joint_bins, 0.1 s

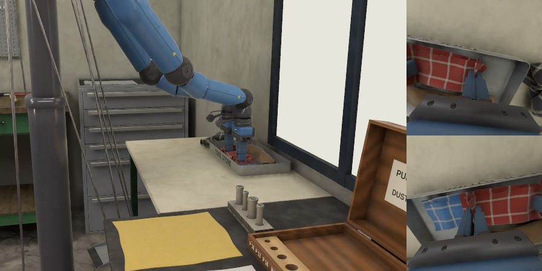R joints -24 34 41 0 -75 24, 566 -2 831, 0 0 -100, 0 100 0, 9. L joints -8 24 57 2 -81 8, 566 137 829, 0 -3 -100, 0 100 -3, 5. Torso joints 786. Base. Camera -31 -1522 1289, 27 93 -23, 96 -28 1

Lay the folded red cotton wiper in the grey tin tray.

128 129 126 128 129 128 13 128 128 127 128 128 128 0 128 128 128 128
